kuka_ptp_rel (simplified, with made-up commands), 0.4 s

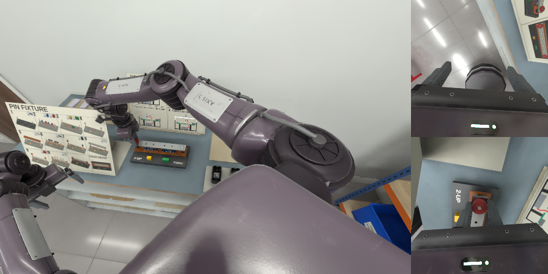R joints 89 10 -119 40 -69 20 77, 642 -179 91, 0 0 -100, 74 -68 0, 29. L joints 39 -8 1 63 -30 -104 33, 621 129 106, 0 0 -100, 0 -100 0, 110. Torso joints 777. Base. Head -49 52. Camera 108 -58 681, 40 -47 -79, -76 -65 0

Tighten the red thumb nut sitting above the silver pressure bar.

R: PTP_REL {A1 -0.54, A2 0.45, A3 1.83, A4 -0.08, A5 -0.82, A6 -1.66, A7 4.77}
R: GRIP(18.5)
